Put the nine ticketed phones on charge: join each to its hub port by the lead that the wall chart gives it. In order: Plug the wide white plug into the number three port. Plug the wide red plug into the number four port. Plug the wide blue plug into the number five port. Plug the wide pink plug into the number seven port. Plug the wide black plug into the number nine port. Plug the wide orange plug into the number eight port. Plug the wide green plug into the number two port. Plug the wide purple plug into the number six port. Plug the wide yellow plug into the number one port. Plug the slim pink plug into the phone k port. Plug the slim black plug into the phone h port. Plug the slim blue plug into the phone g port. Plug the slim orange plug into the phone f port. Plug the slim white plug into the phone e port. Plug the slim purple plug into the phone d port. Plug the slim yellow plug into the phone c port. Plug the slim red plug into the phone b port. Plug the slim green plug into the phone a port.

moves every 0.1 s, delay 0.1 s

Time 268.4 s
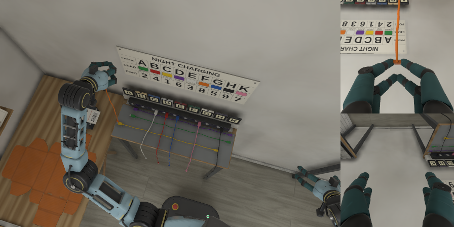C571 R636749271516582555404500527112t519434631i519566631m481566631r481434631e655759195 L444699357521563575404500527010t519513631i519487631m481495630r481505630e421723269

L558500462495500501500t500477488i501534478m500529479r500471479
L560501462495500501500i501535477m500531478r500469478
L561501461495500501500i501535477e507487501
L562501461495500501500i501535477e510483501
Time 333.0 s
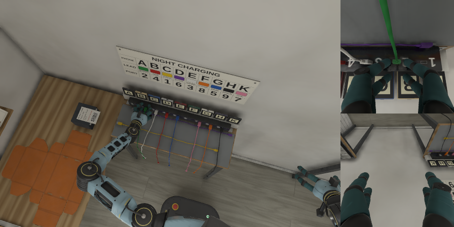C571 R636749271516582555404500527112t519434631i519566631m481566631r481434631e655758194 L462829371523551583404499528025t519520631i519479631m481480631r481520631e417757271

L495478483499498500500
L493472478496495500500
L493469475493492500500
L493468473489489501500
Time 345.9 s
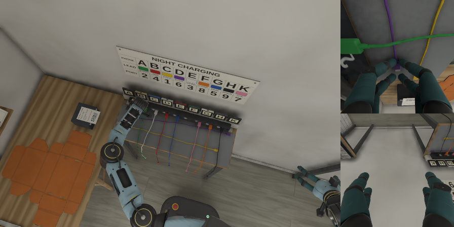C571 R636749271515582555404500527112t519434631i519566631m481566631r481434631e655759195 L441838363465594507473497404003t519510631i519491631m481490631r481510631e437758291

L470497506507500518500
L469498507506500514500
L467498508
L467499508
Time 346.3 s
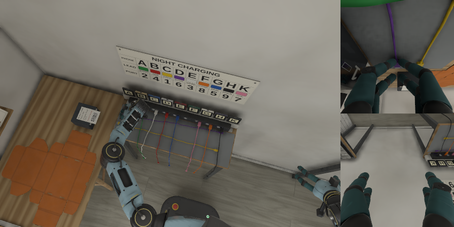C571 R636749271515582555404500527112t519434631i519566631m481566631r481434631e655759195 L431837365448584514473499404003t519510631i519491631m481490631r481510631e438758292

L470500507
L476500505
L483500504
L489500502
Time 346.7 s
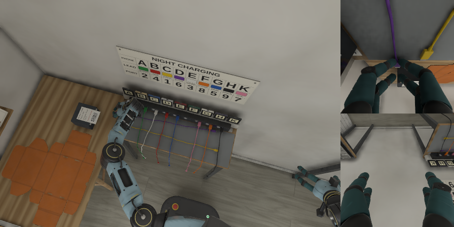C571 R636749271515582555404500527112t519434631i519566631m481566631r481434631e655759195 L422837368445582515473500404003t519510631i519491631m481490631r481510631e438759291

hold
Lt500506500i500494500m500494500r500506500
Lt500512500i500488500m500488500r500512500
L500499499
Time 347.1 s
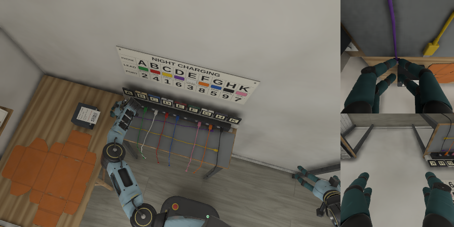C571 R636749271515582555404500527112t519434631i519566631m481566631r481434631e655759195 L419837369445582516473500404003t519510631i519491631m481490631r481510631e438760291

hold
hold
hold
hold
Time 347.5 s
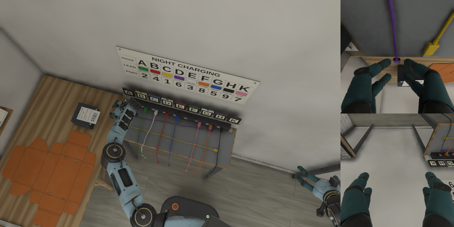C571 R636749271516582555404500527112t519434631i519566631m481566631r481434631e655759195 L419837369445582516473500404026t519521631i519479631m481479631r481521631e438760291

hold
hold
hold
hold
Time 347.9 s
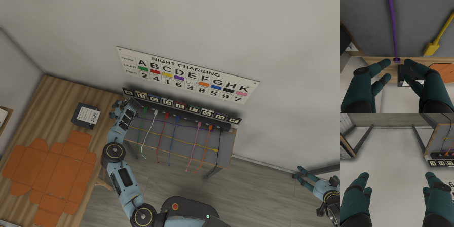C571 R636749271516582555404500527112t519434631i519566631m481566631r481434631e655759195 L419837369445582516473500404027t519522631i519479631m481478631r481522631e438760291

hold
L499500499501500502500
L498501499501499505500
L498504500502497508500
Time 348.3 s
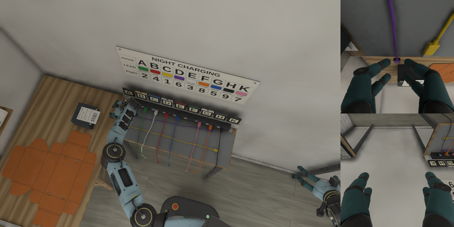C571 R636749271516582555404500527112t519434631i519566631m481566631r481434631e655759195 L419837369444582516473500404027t519522631i519479631m481478631r481522631e438760291

L497505500503496510500
L497506500503495510500
L496505500503496510500
L497503500502497507500
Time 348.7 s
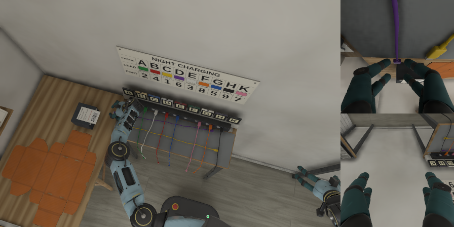C571 R636749271516582555404500527112t519434631i519566631m481566631r481434631e655759195 L418839369437576515476500403027t519522631i519479631m481478631r481522631e442762293

hold
hold
L500500499
hold
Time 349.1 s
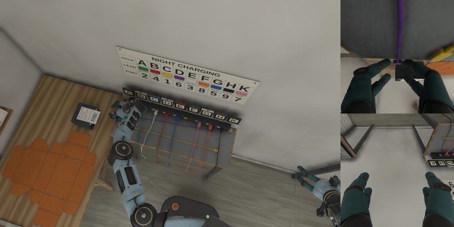C571 R636749271516582555404500527112t519434631i519566631m481566631r481434631e655759195 L417840370432572515479500402027t519522631i519479631m481478631r481522631e445764294

hold
Lt500495500i500505500m500506500r500495500
hold
Li500505500m500506500r500495500
Lt500495500i500505500m500506500r500495500
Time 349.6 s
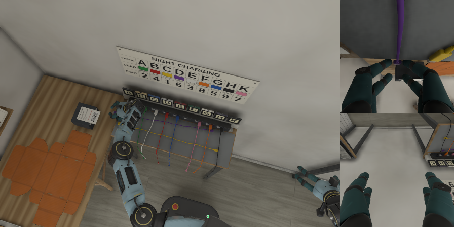C571 R636749271515582555404500527112t519434631i519566631m481566631r481434631e655759195 L417840370432572515479500402019t519518631i519482631m481483631r481518631e445764294

Lt500495500i500505500m500506500r500495500
Lt500495500i500505500m500506500r500495500
Lt499500500i500501500m500506500r500495500
Lt500501500m500506500r500495500
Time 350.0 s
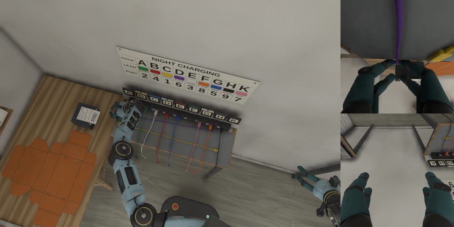C571 R636749271516582555404500527112t519434631i519566631m481566631r481434631e655759195 L417840370432572515479500402013t519514632i519485632m481489631r481513631e445764294

Lm500506500r500495500
Lr500495500
Lr500495500
Lt500491497i500512495m500511494r500490495
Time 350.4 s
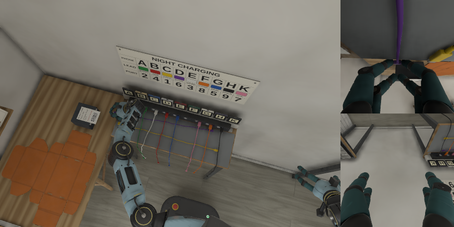C571 R636749271516582555404500527112t519434631i519566631m481566631r481434631e655759195 L417840370432572515479500402015t519516632i519485632m481494632r481508632e445764294

Lt500486494i500520491m500518489r500483490
Li500519492m500518490
Lt500488495
Li500519492r500484492
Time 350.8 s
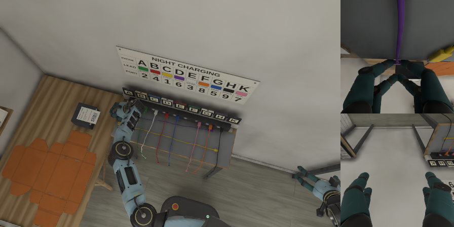C571 R636749271516582555404500527112t519434631i519566631m481566631r481434631e655759195 L417840370432572515479500402011t519513630i519487631m481496631r481506630e445764294

Lt500489496
hold
hold
hold
hold
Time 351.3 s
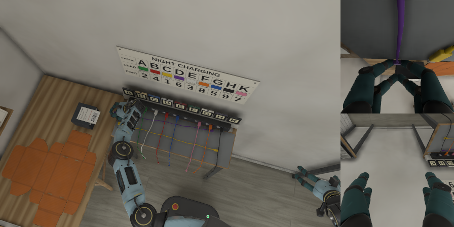C571 R636749271516582555404500527112t519434631i519566631m481566631r481434631e655759195 L417840370432572515479500402011t519513631i519487631m481496631r481507630e445764294

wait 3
L499495499e501495502
L498490499
L496482499500501500500
L494474500500503501500
L491463500500506501500
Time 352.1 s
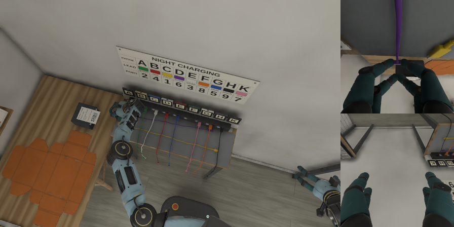C571 R636749271515582555404500527112t519434631i519566631m481566631r481434631e655759195 L417838370432572515478500402011t519513631i519487631m481496631r481507630e444762294

L490454501501510501500
L489448501501514501500t500487495i500521491m500518490r500482491
L488445501501518501500t500485493i500524488m500522487r500479488
L488444501501521501500t500483492i500527485m500525484r500476485
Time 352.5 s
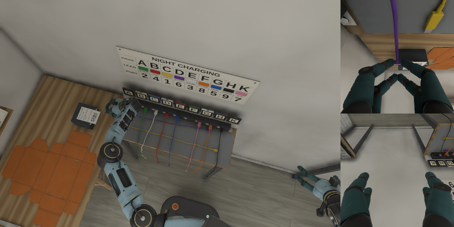C571 R636749271515582555404500527112t519434631i519566631m481566631r481434631e655759195 L415827370433571521471500404011t519513631i519487631m481496631r481507630e435754290

L487443501501524501500t500480490i500530482m500528481r500473482
L487443501501525502500t500479489i500533479m500530478r500470479e467484465
L487443501501525502500t500477488i500536476m500533475r500467476
L487443501501525502500
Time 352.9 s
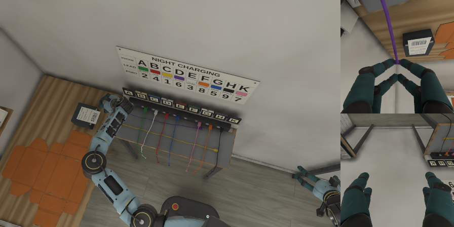C571 R636749271515582555404500527112t519434631i519566631m481566631r481434631e655759195 L410807372440570539447501415010t519513630i519487631m481496630r481506630e422748279

L488442501501525502500
L490440502502525502500
L491439502502524502500
L493437503503524501500
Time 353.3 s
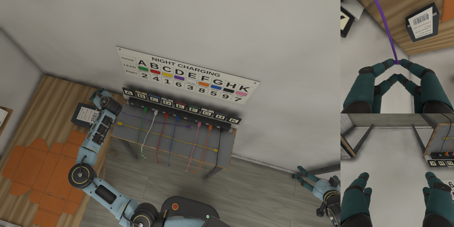C571 R636749271515582555404500527112t519434631i519566631m481566631r481434631e655759195 L407789373452569554425500433009t519513630i519487631m481496630r481506630e414746269

L494435503503524501500
L496433503504525501500t500479490i500533479m500530478r500470480
L498431503505525501500t500482491i500531482m500527481r500473482
L499431502505525501500t500488495i500522489m500519489r500481490
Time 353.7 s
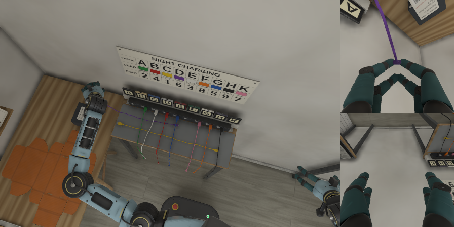C571 R636749271515582555404500527112t519434631i519566631m481566631r481434631e655759195 L405768374468567567410501455009t519513630i519487631m481496630r481506630e411746263

L501430502505525501500t500490496i500519491m500516491r500485492
L503430502505525501500
L505431502505524501500e510479514
L507431501505524501500e513473517
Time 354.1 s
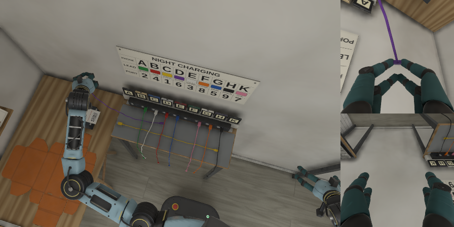C571 R636749271516582555404500527112t519434631i519566631m481566631r481434631e655759195 L406749376484564575402502478010t519513630i519487631m481496630r481507630e412743264

L510430500505524501500e518468520
L514431497504523502500e522464521
L518433493503521502500
L522436488502518501500
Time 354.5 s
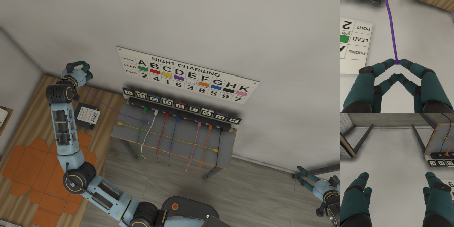C571 R636749271516582555404500527112t519434631i519566631m481566631r481434631e655759195 L409725377508560580400502508010t519513630i519487631m481496630r481507630e417733270

L526442482500514501500t500489496
L530451476498509501500t500487495i501523489m500520489r500480489
L534461470496505502500t500484494i501526486m500523486r500477487
L539473467495503502500t500482492i501529484m500526483r500474484
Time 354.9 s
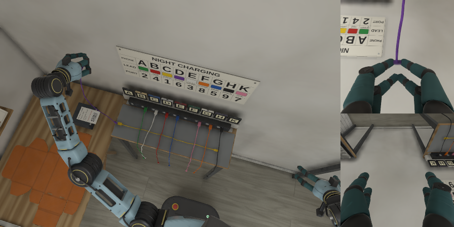C571 R636749271516582555404500527112t519434631i519566631m481566631r481434631e655759195 L417706372521560578403501525010t519514631i519487631m481496630r481507630e425722274

L543483466495501502500t500479490i501532480m500529479r500471480
L548492465495500501500t500477488i501535477m500532476r500468477e488505488
L553497465495500501500i501536476m500533475r500467476e489505489
L557500464495500501500e491504491
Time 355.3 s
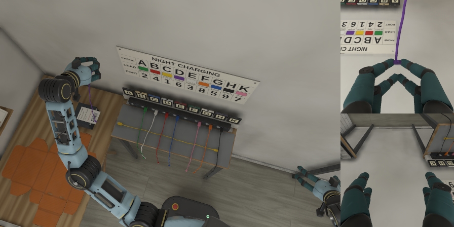C571 R636749271516582555404500527112t519434631i519566631m481566631r481434631e655759195 L430699362521564574404500527010t519513630i519487631m481496630r481506630e423721271

L560501463494501501500e495502493
L562502462494501501500
L562502462494500501500
L563502462494500501500
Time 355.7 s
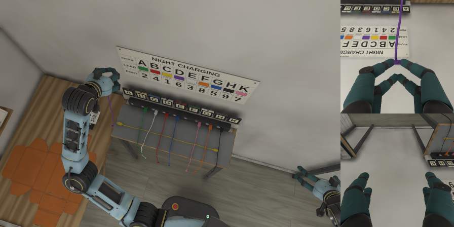C571 R636749271516582555404500527112t519434631i519566631m481566631r481434631e655759195 L448699351520568571404500527009t519513630i519487631m481497630r481506630e421722268

L563502462494500501500
L563502462494501501500
L563502463494501501500e515481504
L561502463495500501500
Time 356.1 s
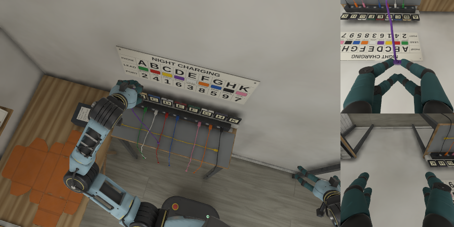C571 R636749271516582555404500527112t519434631i519566631m481566631r481434631e655759195 L465699340519571568404500527009t519513630i519487631m481497630r481506630e423719269

L558502463495500501500
L554502464495500501500
L551503466494500501500
L546508470494500501500e520482504
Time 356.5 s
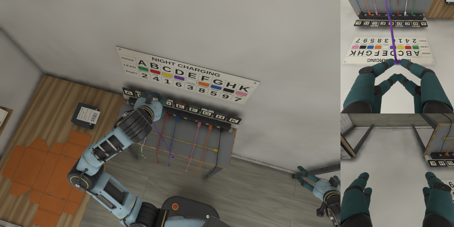C571 R636749271516582555404500527112t519434631i519566631m481566631r481434631e655759195 L485699329517575564404499527009t519513630i519487631m481497630r481506630e429713271

L541515474494500501500e516487503
L535527479494500501500
L531539483494500501500
L526552488494501501500
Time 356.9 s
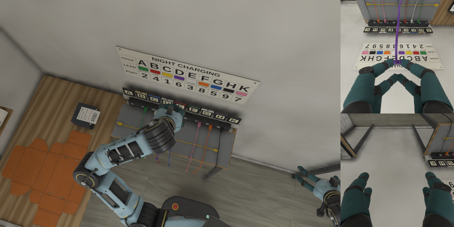C571 R636749271516582555404500527112t519434631i519566631m481566631r481434631e655759195 L499702320516579559404499527009t519513630i519487631m481497630r481506630e434708272

L521561493494500501500
L516568497494500501500e493518510
L512571499494500501500e491519509
L508572501494501500500i501536475e490521508
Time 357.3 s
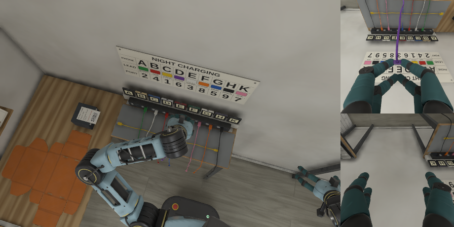C571 R636749271515582555404500527112t519434631i519566631m481566631r481434631e655759195 L509721316514583554404499527009t519513630i519487631m481497630r481506630e434711275

L505572502495501500500e489523508
L503572504e490524508
L502572506e491525508
L501571507500500500500e492524507
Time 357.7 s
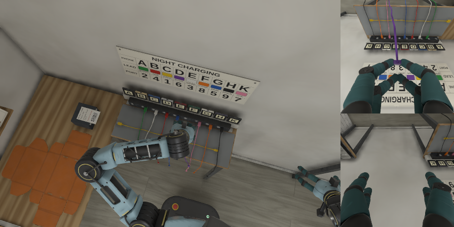C571 R636749271515582555404500527112t519434631i519566631m481566631r481434631e655759195 L511744318514586550404500527009t519513630i519487631m481497630r481506630e431718278

L501571507e494524508
L502571507501500499500e497524509
L502571507e499524510
L502571508502501499500e501523510
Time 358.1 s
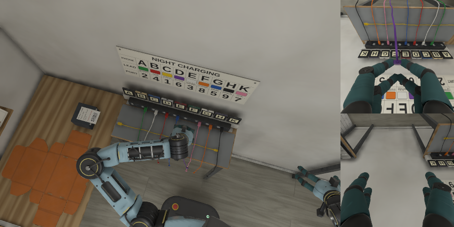C571 R636749271515582555404500527112t519434631i519566631m481566631r481434631e655759195 L512767321514586550404500527009t519513630i519488631m481497630r481506630e429726280

L501571508
L502570509503501499500
L502568511504500499500
L503564515507500498500
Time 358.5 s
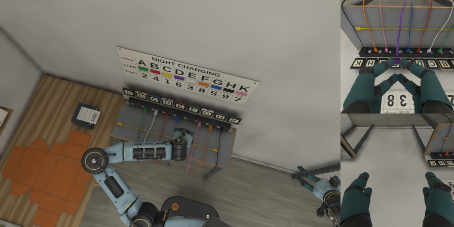C571 R636749271515582555404500527112t519434631i519566631m481566631r481434631e655759195 L513790324515585551404500527009t519513630i519488631m481497630r481506630e430733284

L504561519510500497500e513524515
L506556524514500496500
L507552528518500495500
L508548532521501494500
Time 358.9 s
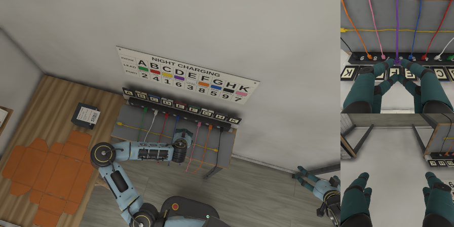C571 R636749271515582555404500527112t519434631i519566631m481566631r481434631e655759195 L515810330516579559404500527009t519513630i519488631m481497630r481506630e434741289

L509544533521501494500
L508539530520501494500
L507533525518501495500
L505524519514501496500
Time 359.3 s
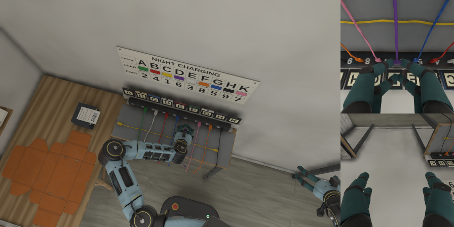C571 R636749271515582555404500527112t519434631i519566631m481566631r481434631e655759195 L518824340521564574404500527009t519513630i519488631m481497630r481506630e440752293

L504516513510501497500e511516504
L502508508506500498500e508508503
Lt500480490i501534478m500530478r500470479e505504502
Lt500485494i501526486m500522486r500478487
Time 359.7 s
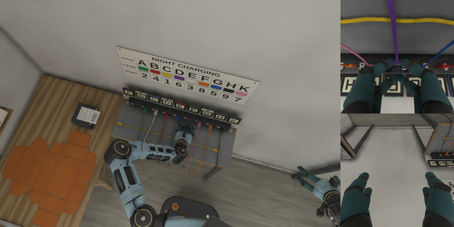C571 R636749271516582555404500527112t519434631i519566631m481566631r481434631e655759195 L519831345523554581404500528009t519513630i519488631m481497630r481506630e443758295

L499500501t500490497i501519491m500516491r500485492
Li501519491
Li501519491r500484492
Li501519491
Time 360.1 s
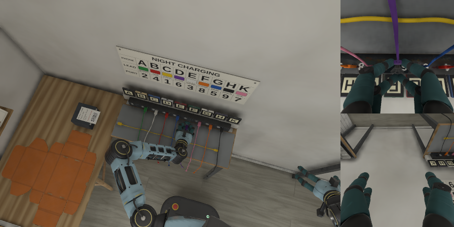C571 R636749271515582555404500527112t519434631i519566631m481566631r481434631e655759195 L519831346523553582404500527011t519514631i519487631m481496630r481507630e444758295

Li501519491
L499500500i501519491
L498500501i501519491
Li501519491
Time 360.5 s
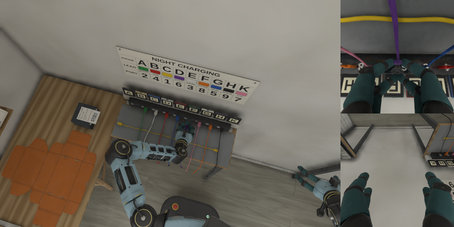C571 R636749271515582555404500527112t519434631i519566631m481566631r481434631e655759195 L519831346523553582404500527011t519514631i519487631m481496630r481507631e444758295

Lt500488495i501519491
L499499500i501519491
Li501519491
Li501519491
